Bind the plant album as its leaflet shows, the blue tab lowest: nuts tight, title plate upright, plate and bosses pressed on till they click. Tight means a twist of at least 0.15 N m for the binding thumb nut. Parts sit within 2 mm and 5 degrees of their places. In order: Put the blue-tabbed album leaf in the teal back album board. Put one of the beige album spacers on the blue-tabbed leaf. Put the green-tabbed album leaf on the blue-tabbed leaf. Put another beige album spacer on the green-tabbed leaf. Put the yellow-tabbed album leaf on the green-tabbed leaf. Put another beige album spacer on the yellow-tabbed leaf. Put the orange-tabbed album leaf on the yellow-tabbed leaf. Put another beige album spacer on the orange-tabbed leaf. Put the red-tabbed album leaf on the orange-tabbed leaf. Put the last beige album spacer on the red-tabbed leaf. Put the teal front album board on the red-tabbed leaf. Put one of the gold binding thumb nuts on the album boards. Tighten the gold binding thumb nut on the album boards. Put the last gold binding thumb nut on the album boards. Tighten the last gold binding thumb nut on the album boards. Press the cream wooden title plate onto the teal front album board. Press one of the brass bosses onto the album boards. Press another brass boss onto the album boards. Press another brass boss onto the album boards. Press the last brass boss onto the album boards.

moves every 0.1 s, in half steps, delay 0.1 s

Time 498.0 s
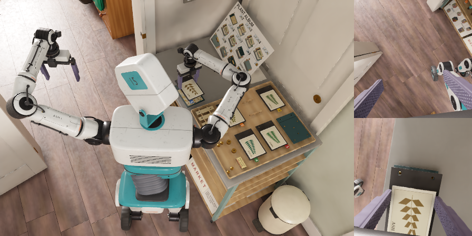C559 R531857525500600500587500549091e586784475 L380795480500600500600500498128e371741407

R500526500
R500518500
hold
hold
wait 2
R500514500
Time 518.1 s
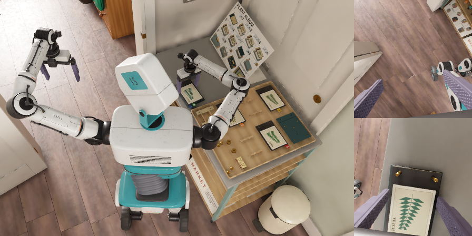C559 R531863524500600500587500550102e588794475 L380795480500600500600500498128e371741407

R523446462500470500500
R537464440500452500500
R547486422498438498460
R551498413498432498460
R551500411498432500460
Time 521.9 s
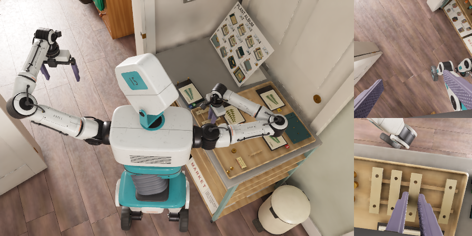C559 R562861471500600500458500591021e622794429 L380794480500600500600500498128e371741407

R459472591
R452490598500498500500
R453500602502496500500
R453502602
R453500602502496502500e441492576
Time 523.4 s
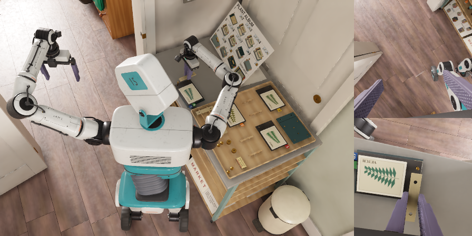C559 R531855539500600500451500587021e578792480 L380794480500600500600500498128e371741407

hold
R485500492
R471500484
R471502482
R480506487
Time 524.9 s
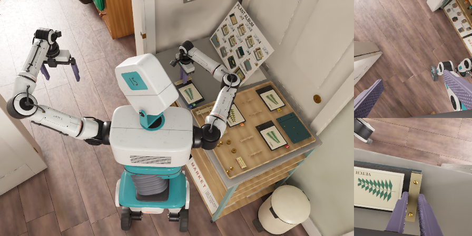C559 R525862535500600500451500587021e577795480 L380795480500600500600500498128e371741407

R500526500
R500524500
R500516500
R500506502500500500510
R500502500500500500508
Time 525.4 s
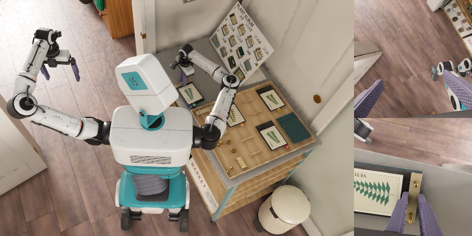C559 R525867535500600500451500587021e576797481 L380794480500600500600500498128e371741407

R500502500
hold
hold
hold
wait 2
R500480500
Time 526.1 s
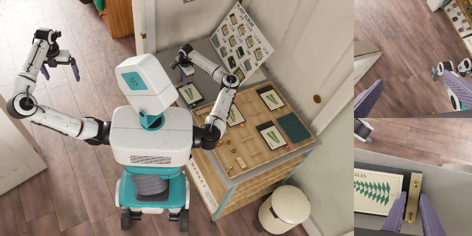C559 R525867535500600500451500587029e576797481 L380795480500600500600500498128e371741407

R504458499500502500500
R527446490500510500500
R553450478500520500500
R578468468500530500500
R594488463500536500540
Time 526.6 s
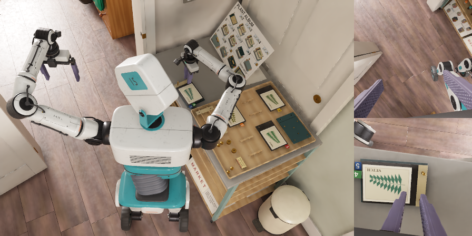C559 R535855531500600501464499593029e587792475 L380795480500600500600500498128e371741407

R601498462498538500540
R604500464498540500540
R604500466498540500540e566498439
R602500468498540500540e559492436
R603500470500538500529e551498439
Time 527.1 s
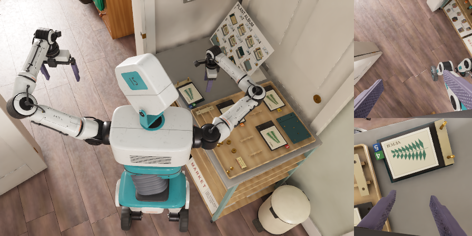C559 R564855521499600500501500600093e606792459 L380795480500600500600500498128e371742407

R605500472500538498500
R608500475498540498500
R606502478498540500500
R606500480500538500500
R608500481500538498500
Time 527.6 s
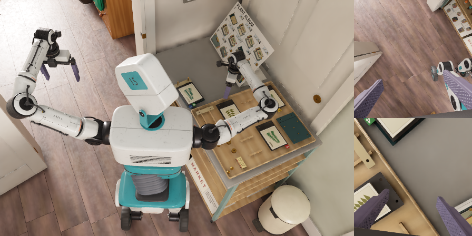C559 R593855515499600500538500593101e617793443 L380795480500600500600500498128e371741407

R609500483500540498500
R607500488500540498500
R608500490500538500500
R608500491500538500500
R608502493500540498500
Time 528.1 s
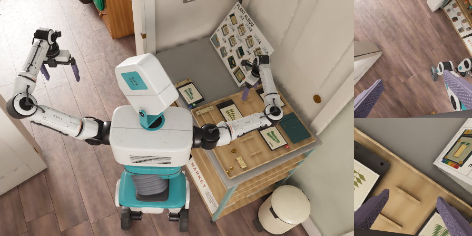C559 R623855511499600500569501572101e620794436 L380794480500600500600500498128e371741407

R607502496500540498500e495494509
R605502498500538498500e490490524
R599504501500534498500
R573506503502526498500
R547506503501516496500
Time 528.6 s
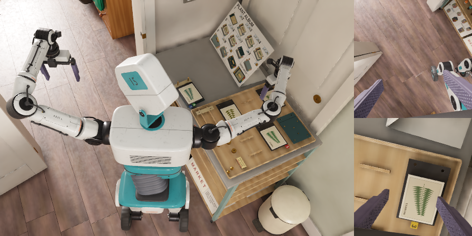C559 R649856510498600500589501545101e617793443 L380795480500600500600500498128e371741407

R523504503499508496500
hold
R500500502
hold
R500502502
R502514500
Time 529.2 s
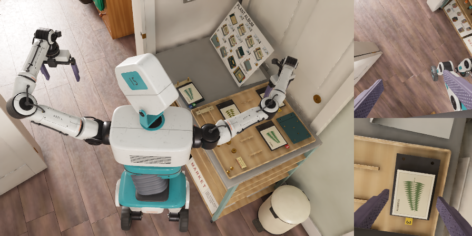C559 R652857510500600500591500542101e616793445 L380794480500600500600500498128e371741407

R502528500
R502534500
R500532500
R500524502
R500518500
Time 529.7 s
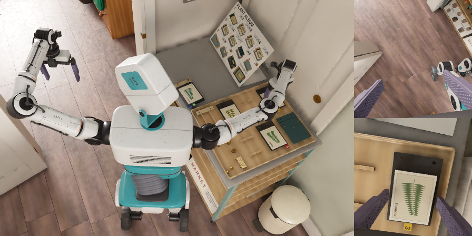C559 R653864510500600500591500542101e616796445 L380795480500600500600500498128e371741407

R498510500
R500506500
hold
hold
R500500500500500500481
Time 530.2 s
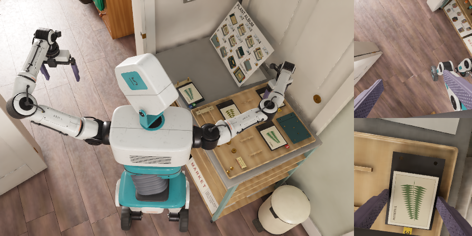C559 R653866510500600500591500542101e616796445 L380795480500600500600500498128e371741407

hold
hold
hold
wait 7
R500502498
hold
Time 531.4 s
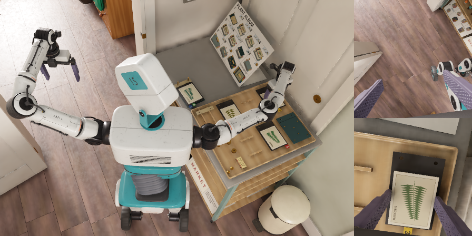C559 R653866510500600500591500542091e616796445 L380795480500600500600500498128e371741407

hold
R500482498
R493462497
R466450489
R434450480500498500500
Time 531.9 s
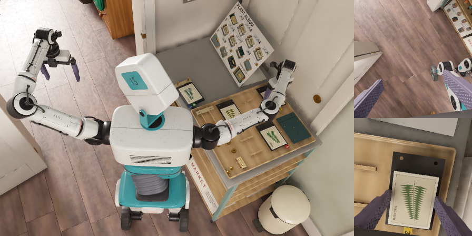C559 R650859509500600500591500542091e618794441 L380795480500600500600500498128e371741407

R415466473
R403488472500498502500
R397498473
R395500478499498504500
R394500482
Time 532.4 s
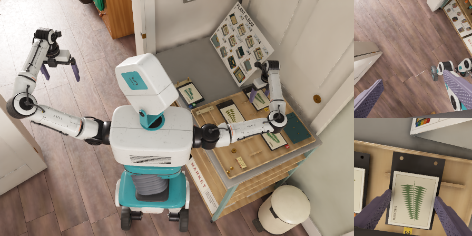C559 R624855502501600501590499544091e623794427 L380794480500600500600500498128e371741407

R392500484498498502500
R393500488
R394502492498498502500
R392502498e492492529 Le500500502
R393500502500498502500
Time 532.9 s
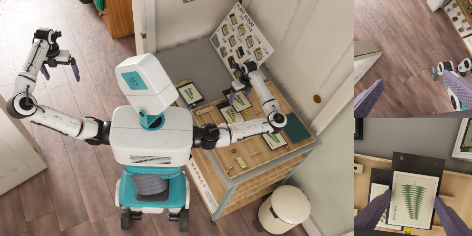C559 R595855500501600500589499545091e622794430 L380794480500600500600500498128e371741407

R394498506500496502500
R394500508
R397500512
R397500516500498502500
R398500520e462492569
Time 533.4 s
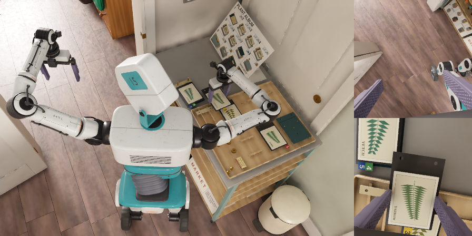C559 R566855502500600500588500547091e615793446 L380794480500600500600500498128e371741407

R398500524500498500500e454490572
R399500528500498500500e446492573
R399500530
R404498531500498502500
R414500531
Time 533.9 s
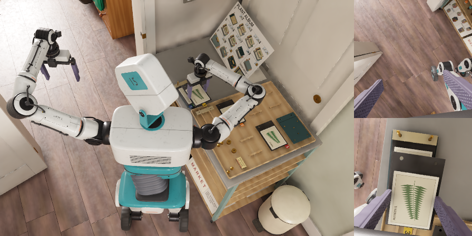C559 R538855510500600499588500548091e599791466 L380794480500600500600500498128e371741407

R435500526502498502500
R458500517
R479500509
hold
hold
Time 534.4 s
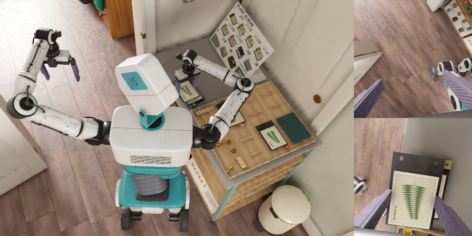C559 R528855514500600500587500549091e591791473 L380795480500600500600500498128e371741407

hold
R518498509
R531500519
R531502519
R524506512
R513508508
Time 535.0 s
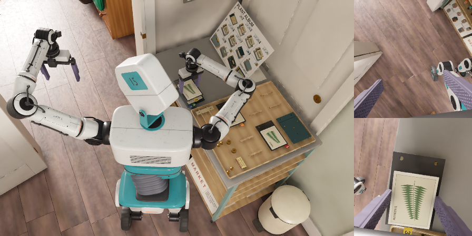C559 R534855517499600500587501549091e593792471 L380794480500600500600500498128e371741407

R505510503
R500520500
R498526500
R500518500
R500508500
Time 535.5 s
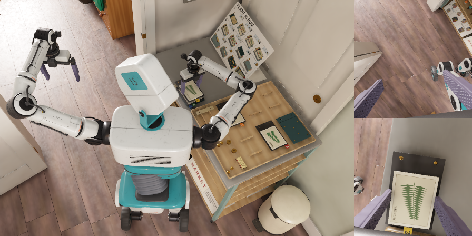C559 R534860518499600501587500549091e594794471 L380794480500600500600500498128e371741407

R502506498498500498500
hold
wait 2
R501502496
R500502498
R500504502
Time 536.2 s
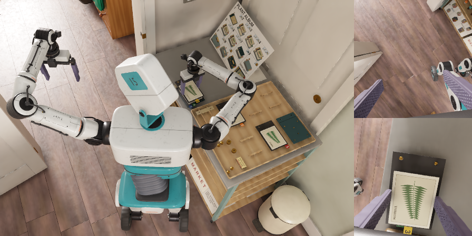C559 R535860518500600501587500549091e594794471 L380795480500600500600500498128e371741407

hold
R500500500
R502498500
hold
R500500498
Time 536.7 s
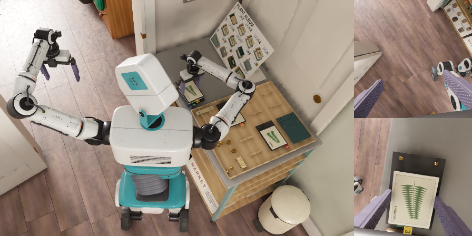C559 R535860518500600500587500549091e593794471 L380794480500600500600500498128e371741407

R498500498
hold
R500502500
R500504500
R500506500
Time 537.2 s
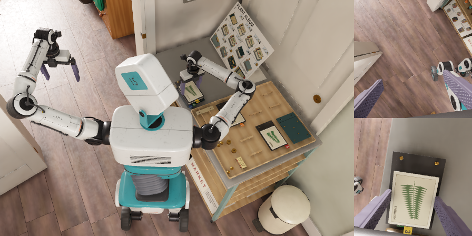C559 R534861518500600500587500549091e593794471 L380795480500600500600500498128e371741407

R500504500
R500502500
hold
hold
R500512500
R500524500
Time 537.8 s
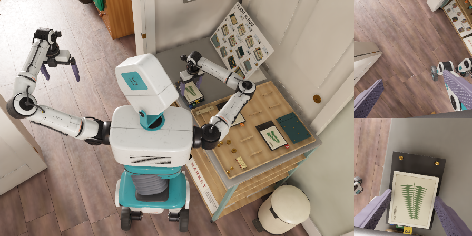C559 R534862518500600500587500549091e593795471 L380794480500600500600500498128e371741407

R500520500
R500508500500500500511
hold
hold
hold
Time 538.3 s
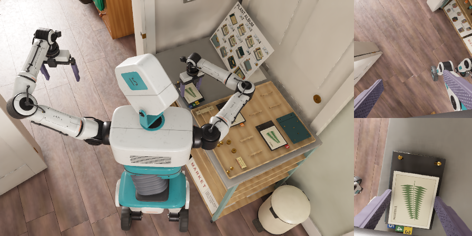C559 R535865518500600500587500549097e593796471 L380795480500600500600500498128e371741407

hold
hold
R500484500
R502466498500496500500
R508456487500482500500
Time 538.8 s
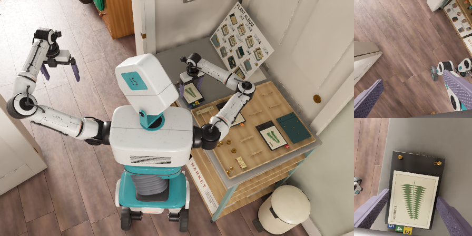C559 R535863518500600500587500549102e594794471 L380795480500600500600500498128e371741407

R518458475500464500500
R525472464500448500500
R530488457500438500460e536492468
R531496455500434500460e537492464
R531500453498434500460
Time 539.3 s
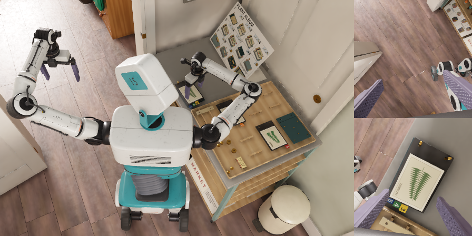C559 R541855509500600501558499582102e602791463 L380794480500600500600500498128e371741407

R531502453498434498460
R533500452500434498460
R533500452498434500468
R531502455498434500500
R530506457498438500500
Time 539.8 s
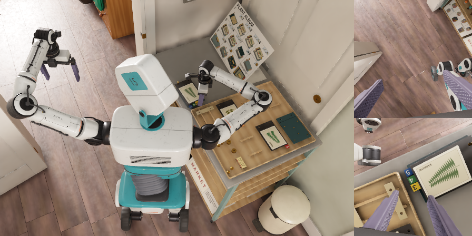C559 R550855496500600501498499600043e612793451 L380794480500600500600500498128e371742407

R526506460498444498500
R520506471500458498500
R513508482500472500500
R507506491498486500500
hold
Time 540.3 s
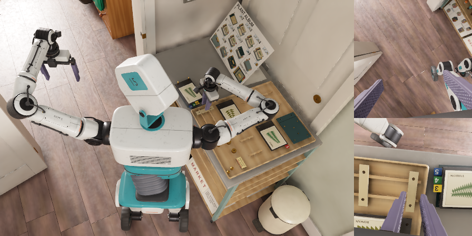C559 R555857488500600501458499591030e616794444 L380795480500600500600500498128e371742407

hold
R500516500
R500530500e500502500
R500534500
R500532500
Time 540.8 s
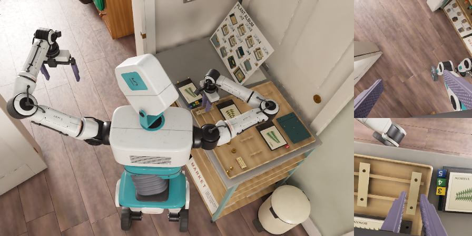C559 R555861488500600500458500591030e616795444 L380794480500600500600500498128e371741407

R500526500
R500516500
R500510500
hold
R500502500
